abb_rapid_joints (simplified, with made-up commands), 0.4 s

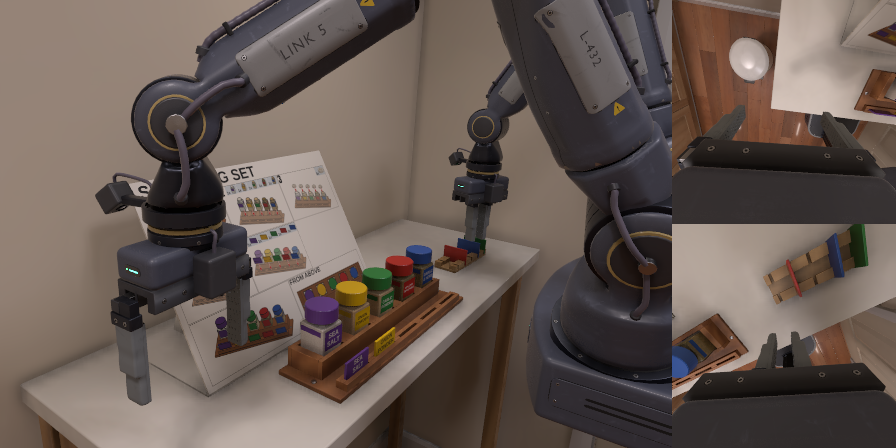R joints -33 28 -39 125 -5 32 28, 358 -216 100, 0 0 -100, -44 -90 0, 20. L joints 8 28 -42 87 4 57 -46, 398 515 158, 0 0 -100, 0 -100 0, 110. Torso joints 577. Base. Camera 59 808 427, 51 -81 -29, -84 -54 3
T_ROB_R: MoveAbsJ [-33.2,27.6,-39.3,125.0,-5.0,32.2,28.0], v10, fine, tool0;
T_ROB_R: g_MoveTo 19.9;
T_ROB_L: MoveAbsJ [8.4,27.6,-41.6,87.1,4.4,57.1,-46.2], v10, fine, tool0;
T_ROB_L: g_MoveTo 110.0;
Set_torso [576.6];
Set_base [0.0,0.0,0.0];

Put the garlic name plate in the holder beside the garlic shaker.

T_ROB_R: MoveAbsJ [-12.4,25.7,-34.0,115.2,-8.5,37.2,-0.4], v300, fine, tool0;
T_ROB_L: MoveAbsJ [8.3,27.6,-41.6,87.2,4.4,57.1,-46.2], v10, fine, tool0;
Set_base [0.2,-0.1,0.0];
